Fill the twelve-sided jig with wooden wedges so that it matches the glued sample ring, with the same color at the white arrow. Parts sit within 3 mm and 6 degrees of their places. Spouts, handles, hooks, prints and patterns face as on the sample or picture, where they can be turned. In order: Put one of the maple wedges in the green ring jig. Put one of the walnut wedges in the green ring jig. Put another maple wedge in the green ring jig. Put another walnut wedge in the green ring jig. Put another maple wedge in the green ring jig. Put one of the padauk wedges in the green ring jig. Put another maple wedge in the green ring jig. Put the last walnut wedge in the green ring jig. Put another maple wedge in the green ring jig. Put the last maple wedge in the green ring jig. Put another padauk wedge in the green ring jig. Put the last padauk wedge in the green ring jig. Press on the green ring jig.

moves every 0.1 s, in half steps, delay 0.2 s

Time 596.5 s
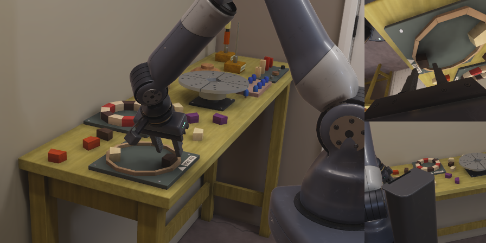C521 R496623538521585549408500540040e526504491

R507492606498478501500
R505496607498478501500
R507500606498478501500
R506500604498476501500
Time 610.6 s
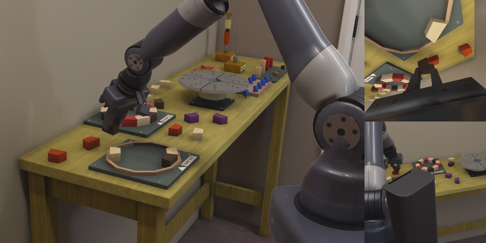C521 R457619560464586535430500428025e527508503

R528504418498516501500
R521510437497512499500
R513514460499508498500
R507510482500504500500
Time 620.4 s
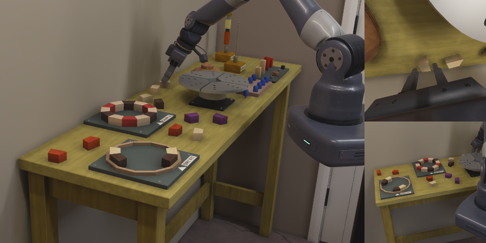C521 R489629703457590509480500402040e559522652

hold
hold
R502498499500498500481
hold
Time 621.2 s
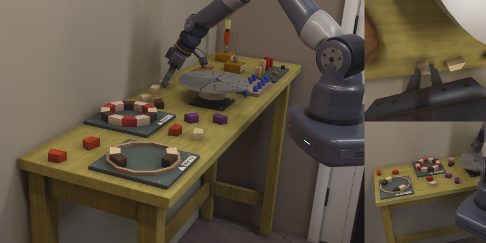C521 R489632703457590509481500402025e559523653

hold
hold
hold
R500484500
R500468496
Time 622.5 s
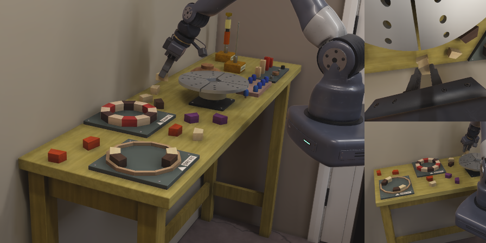C521 R487618679457590511477501403025e562509638

R491482393
R491482393500504500500
R491484393498504501500
R491486393498504501500
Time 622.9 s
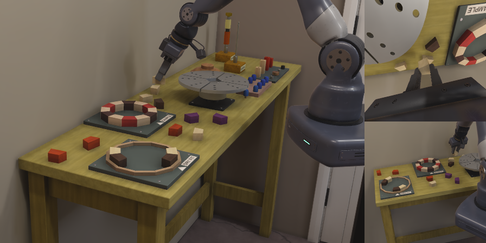C521 R485614655458590512475501403025e563503624

R493488392500504500500
R493492392500504500500
R490494391498504501500
R491496393498504501500
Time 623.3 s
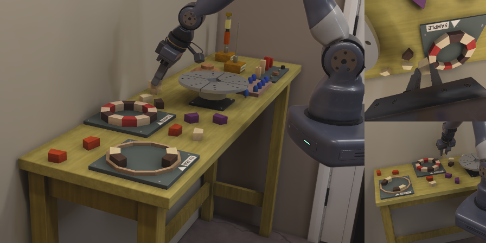C521 R483611631458590513472501404025e564499612

R492500395498504501500
R493502392498504501500
R493506392500504500500
R492508395500504500500
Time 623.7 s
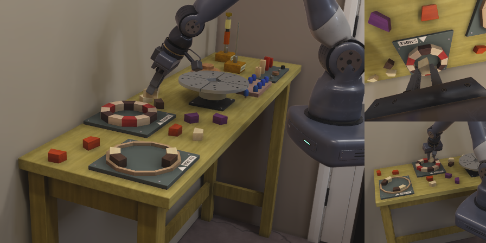C521 R480611607458590514469500405025e564498601

R491508393498504501500
R491510393498504501500
R492512395497504499500
R492514395499504498500
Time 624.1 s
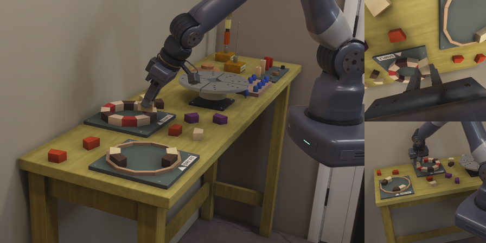C521 R478613584458590516466500406025e561501590

R492516395500504500500
R492516395498504501500
R492514395498504501500
R492514397500504500500
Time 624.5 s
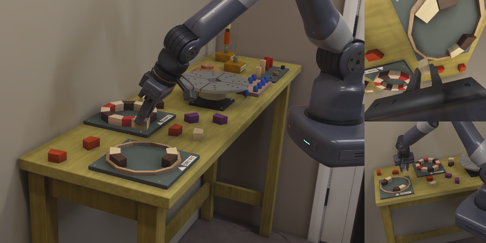C521 R476616560459590517463500407025e557507577

R493512398
R493510407498502501500
R494510426498502501500
R498510449500502500500
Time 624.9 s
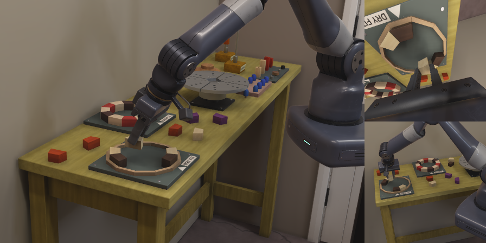C521 R474619537460590518460501408025e554515565

R500504474
R499498494498500501500
R502498504
R502498504
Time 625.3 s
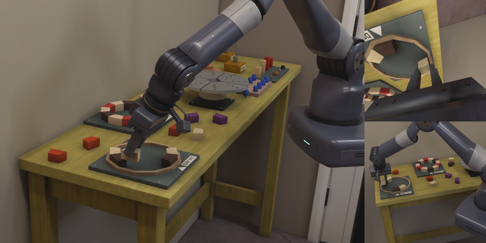C521 R473621527460590518459501409025e552521557

hold
hold
R502498506
R501498506
hold
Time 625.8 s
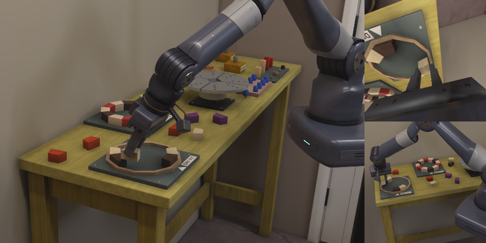C521 R473621527460590518459500409025e552521558

hold
hold
R503512503501500502500
R503524503502500504500
R501526502
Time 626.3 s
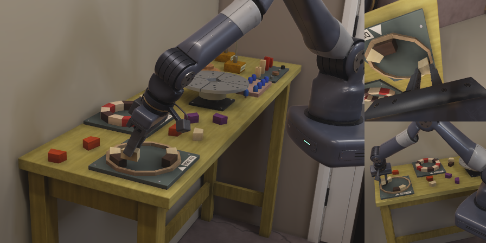C521 R473621528460590518459500409025e552521558

R498522501
R498516501
R498512501
R498506501
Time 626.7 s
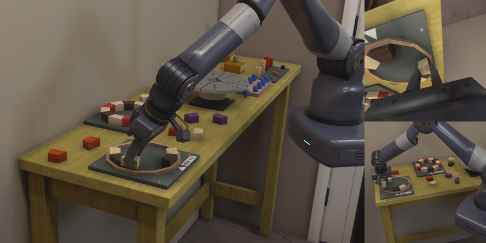C521 R473626528459589519459500409025e551524556

R498502501
hold
hold
R501500502500500500515
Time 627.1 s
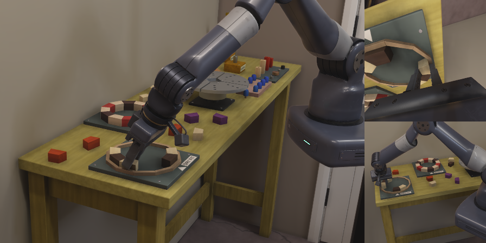C521 R472629527459589518459500409025e550525556

hold
hold
hold
R501496502
R501482502
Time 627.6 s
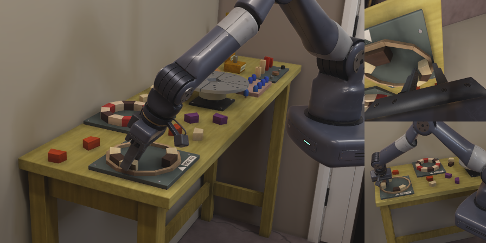C521 R472629527459589518459500409040e550525556

R499466503
R481454511501500502500
R455454517502498504500
R427470527502496506500
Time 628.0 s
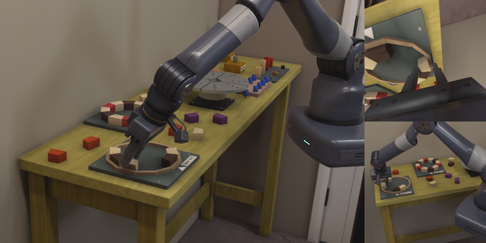C521 R471626527459589518459500409040e551524557

R405486532501494508500
R396500536502492510500
R396508536504492509500
R399512535504494509500
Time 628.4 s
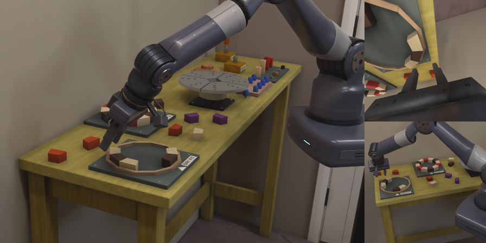C521 R456619532455587519462500408040e545527560

R407514531501494508500
R430518524501494506500
R453520518502496506500
R480512509
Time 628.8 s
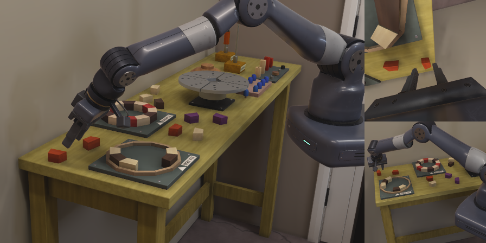C521 R434622539449584518466500406040e535542563

hold
hold
hold
hold
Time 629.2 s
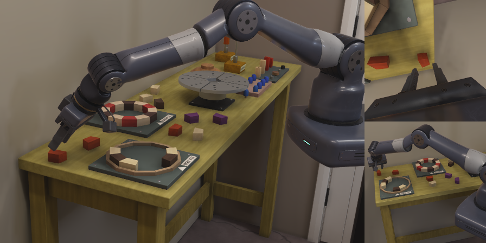C521 R427625542447583518468501405040e531549564

hold
R494510502
R489522505
R492528506
R497522503
R501514502
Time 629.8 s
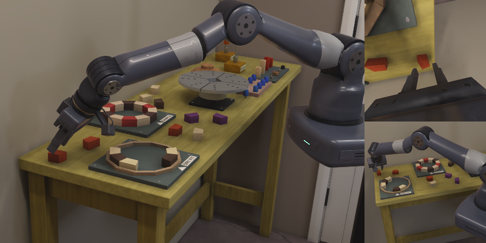C521 R426627542447583518468501405040e530552564

R501508502
hold
hold
R503498501498500501481
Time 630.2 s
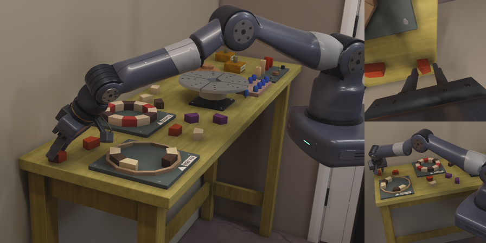C521 R426631542447583518468500405040e529555564

hold
hold
hold
hold
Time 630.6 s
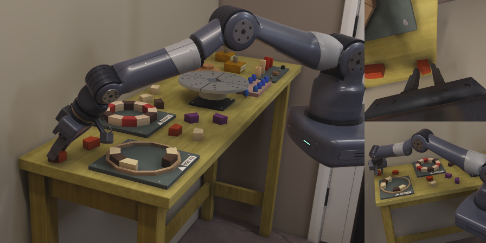C521 R426631542447583518468500405027e530554564

hold
R501482502500500500495
R505466502
R522454506500506500500
R543452510500512500500
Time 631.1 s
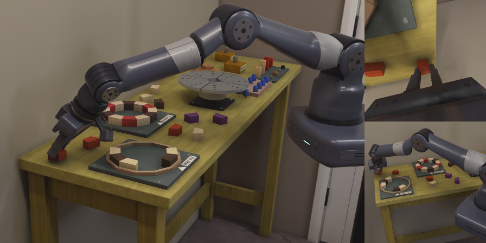C521 R426629542447583518468500405025e530554564

R572458515500518500500
R593472519499524498500
R603482521501528497500
R605488520502530499500
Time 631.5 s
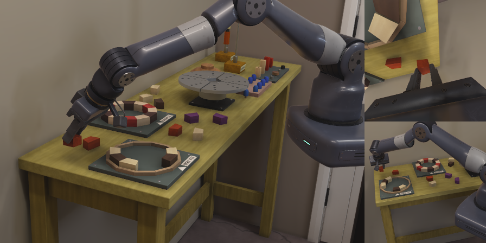C521 R437621544449583523458499409025e535539564

R605494520500530500500
R607496521500530500500
R605498522499530498500
R605500522501530497500
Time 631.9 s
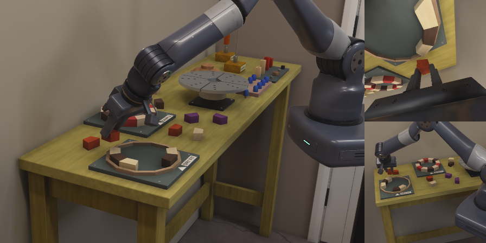C521 R460619548455583533440499420025e546524563

R602502519502528499500
R595504518500526500500
R574508516499520498500
R549514512499514498500
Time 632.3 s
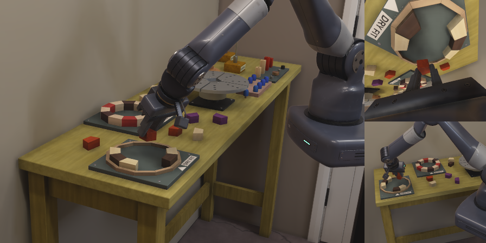C521 R480619552462583542426500433025e555515563

R525510507
hold
hold
hold
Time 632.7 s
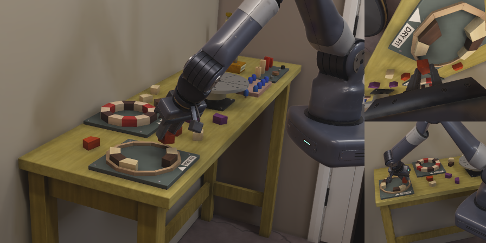C521 R492621554467583545419500441025e558512562

hold
R502512499
R502526499
R504528500
R504524500
R504518500
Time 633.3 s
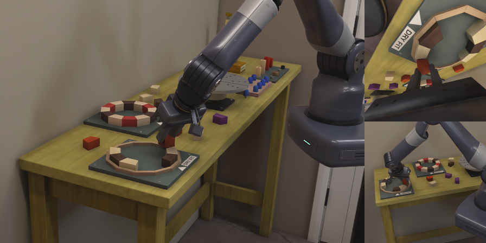C521 R492624554468583545419500441025e557514561

R504512500
R505506502
R505502502
hold
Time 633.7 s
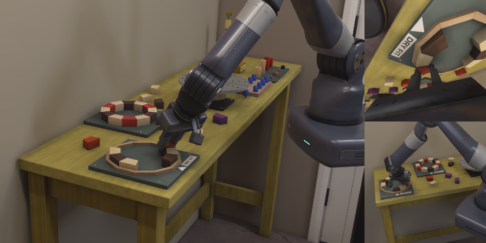C521 R492628553468583545419500441025e556516560

hold
R503500501500502500515
hold
R501498502500500500500
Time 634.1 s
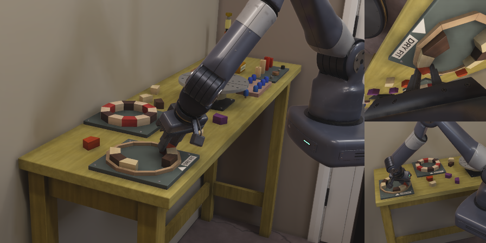C521 R493629553467583545419500441025e556516560

hold
R502496504
R501484502
R501468506
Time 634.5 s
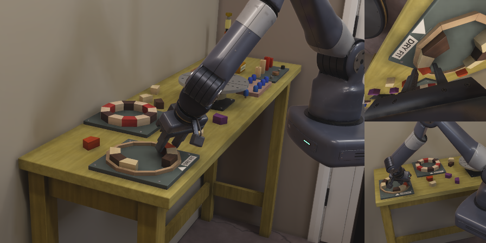C521 R493629553468583545419500442040e556516559

R498458527500504500500
R497458554500510500500
R494470581500514500500
R492482602500518500500
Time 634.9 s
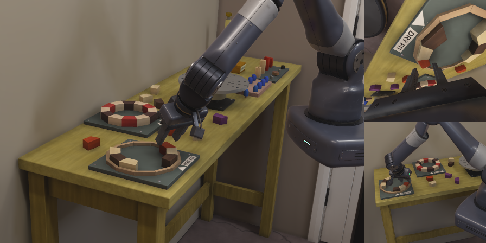C521 R493623556468583546418500443040e558513562

R491490611500520500500
R492494612500520500500
R492498612500518500500
R490500613500518500500
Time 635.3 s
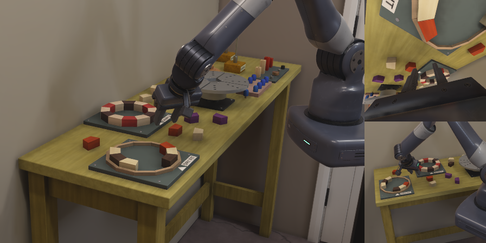C521 R491619576474583549411500454040e557508573

R491500611501520502500
R491500611501520502500
R491500611500520500500
R491502611502518499500
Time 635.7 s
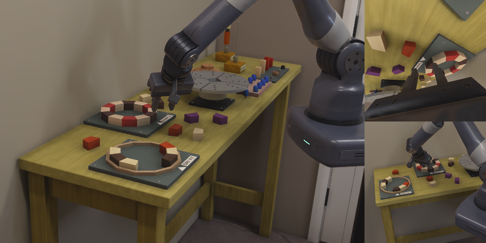C521 R489619600482583552406500467040e553507585

R491502611502518499500
R491502611500520500500
R491502611501520502500
R490502609501518502500
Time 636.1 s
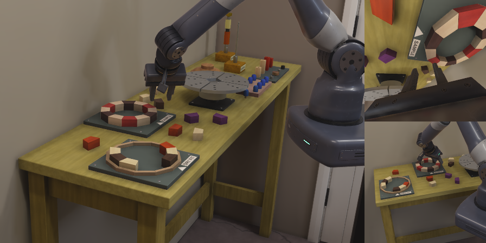C521 R487620625490583555402500481040e549509596

R492504608500518500500
R493504610500520500500
R492504608502520499500
R490504609502518499500
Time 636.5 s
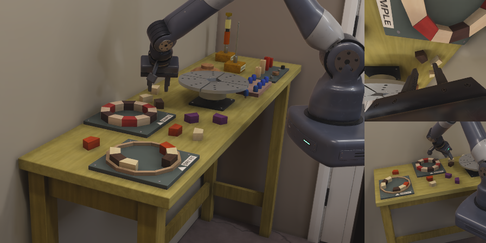C521 R484620649498583555400500496040e546513609

R491508604501518502500
R493510595501516502500
R495514574500512500500
R496516547500508500500
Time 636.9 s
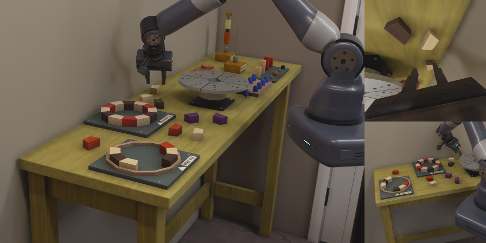C521 R482622673506583555401500511040e541521621

R500508524
hold
R502498499503500501500
hold
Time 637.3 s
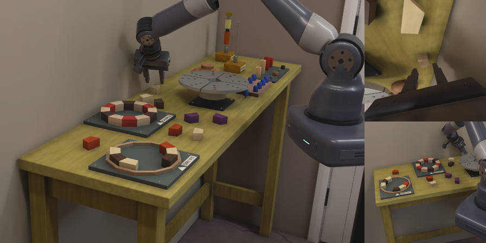C521 R481625685510583554402501517040e539527628

R501498497500500500500
hold
R502500499
R502510506
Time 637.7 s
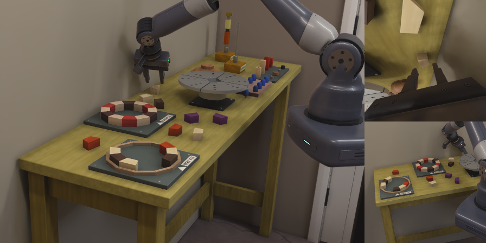C521 R481625685510583555402500518040e539527628

R504520509
R503524507
R502524506
R502516504
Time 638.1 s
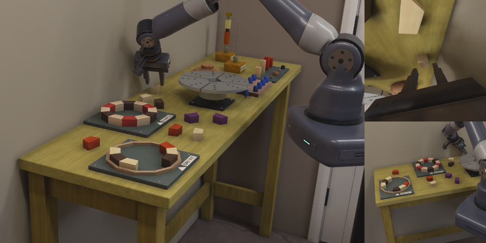C521 R481627685510583555402500518040e538529628

R503508501
R502502499
hold
R502498499500500500481
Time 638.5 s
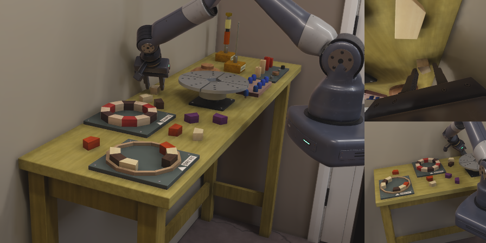C521 R481631686510583555402500518040e537531629

hold
hold
hold
hold
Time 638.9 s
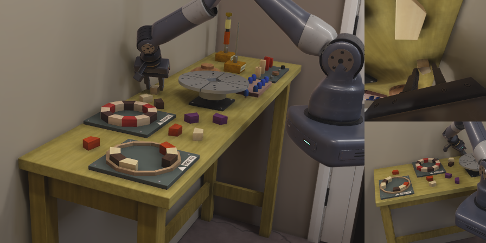C521 R481632686510583555402500518031e537531629

hold
R502498499500500500495
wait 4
R501498497
R503498497
hold
hold
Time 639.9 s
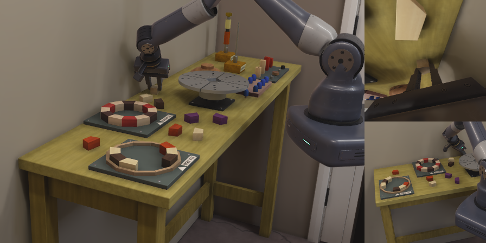C521 R481632686510583555402500518025e537531629

hold
R502484499
R501468497
R501458478501494502500
R504456453501486502500
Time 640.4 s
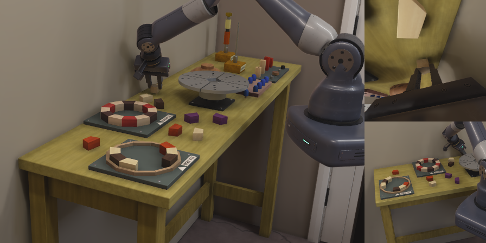C521 R481629686510583555402500517025e537530629

R504464424500478500500
R505476406499472498500
R503484396500470500500
R504488394500468500500
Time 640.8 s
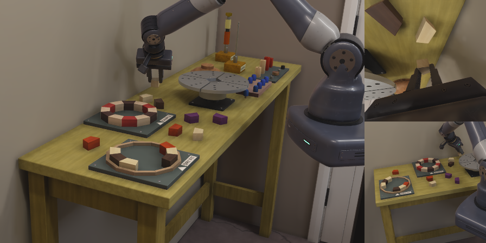C521 R482622676504583556400500508025e542521623

R504492394500468500500
R504494394498470501500
R504496394497470499500
R505496395499468498500
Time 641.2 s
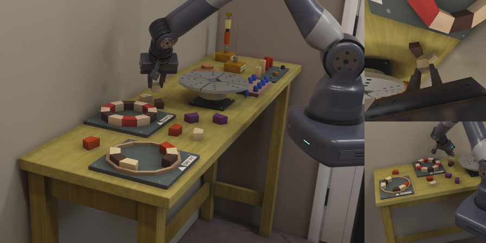C521 R482619650489583555402500481025e547512611

R504496394500468500500
R504496394498468501500
R504498394498468501500
R504498394500468500500
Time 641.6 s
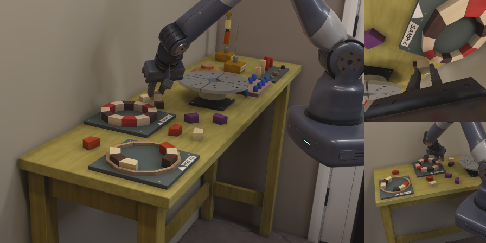C521 R483619626476583551409500458025e551507599

R502496394500468500500
R504496394500468500500
R503498392498468501500
R504500394497468499500
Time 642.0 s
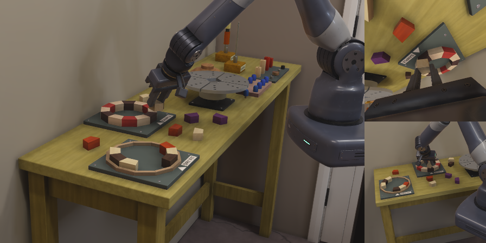C521 R483618603465583544422500437025e556505589

R504500394499468498500
R503500392500468500500
R504502398498468501500
R503506407498470501500
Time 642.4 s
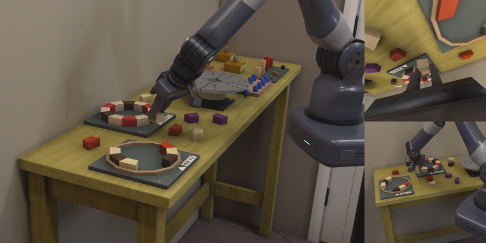C521 R484618578455583534440501420025e559504580

R501510428500478500500
R501514452500486500500
R501510478
hold
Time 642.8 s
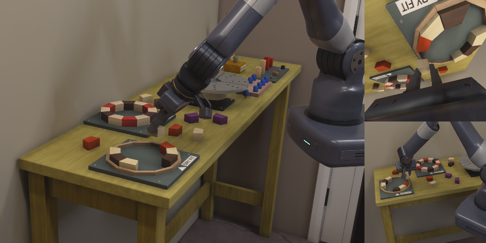C521 R484620560450583525457501410025e560506572

hold
hold
R501498502500498500500
R501500502
R503512503498500501500
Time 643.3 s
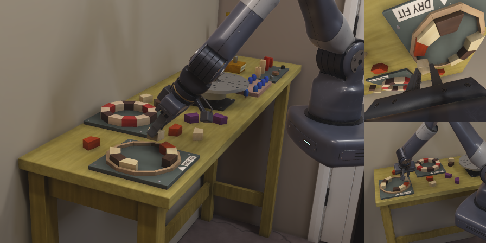C521 R484621558449583523458500409025e560507571

R506524504
R505526502
R505524502
R505518502
